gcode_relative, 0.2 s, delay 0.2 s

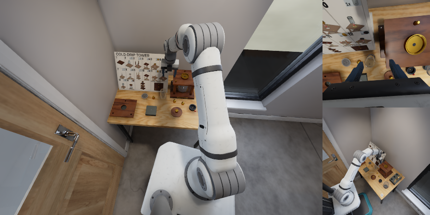R 638 295 209, 5 1 -100, 19 -98 0, 70. Camera -11 169 844, 50 14 -86, 27 -96 0

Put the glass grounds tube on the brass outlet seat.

G91 G1 X-17.7 Y5.2 Z-37.8 A-0.6 B1.3 C0.0 S69.5
